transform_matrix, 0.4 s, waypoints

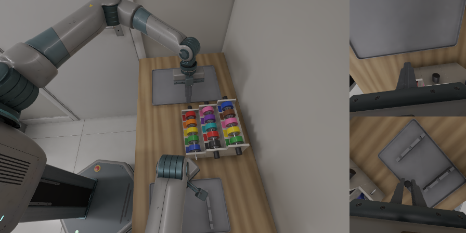R 584 85 862, 15 -3 -99, -65 -76 -8, 21. L 564 475 868, 4 -20 -98, 98 19 0, 0. Base. Camera 575 7 1556, -8 47 -88, 99 11 -3
right matrix: 0.749 -0.645 0.150 0.584 -0.649 -0.760 -0.026 0.085 0.131 -0.078 -0.988 0.862; gripper: 0.021
left matrix: -0.181 0.983 0.042 0.564 0.961 0.186 -0.203 0.475 -0.207 0.003 -0.978 0.868; gripper: 0.000
base: 0.000 0.000 0.000

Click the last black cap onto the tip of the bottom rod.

right matrix: 0.599 -0.798 -0.069 0.602 -0.734 -0.581 0.351 0.101 -0.320 -0.159 -0.934 0.887; gripper: 0.000
left matrix: -0.181 0.983 0.042 0.564 0.961 0.186 -0.203 0.476 -0.207 0.003 -0.978 0.868
